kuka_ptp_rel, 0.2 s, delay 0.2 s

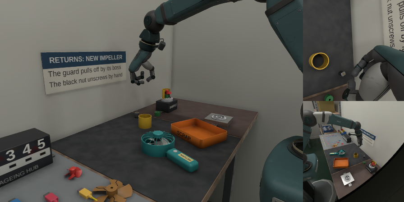R joints -3 23 84 51 -50, 632 15 968, -5 -46 -89, 67 64 -37, 3, tips 17 32 105, 19 56 106, 6 43 73. Torso joints 491. Camera 63 601 1111, 65 -71 -25, -74 -68 1

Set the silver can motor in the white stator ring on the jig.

PTP_REL {A1 -0.20, A2 2.92, A3 -3.47, A4 3.01, A5 -7.50}
GRIP(3.7)
SET_thumb({thumb_x 0.0, thumb_y -2.4, thumb_z 2.0})
SET_index({index_x -1.3, index_y 5.3, index_z 1.6})
SET_middle({middle_x 0.8, middle_y 0.0, middle_z 1.8})
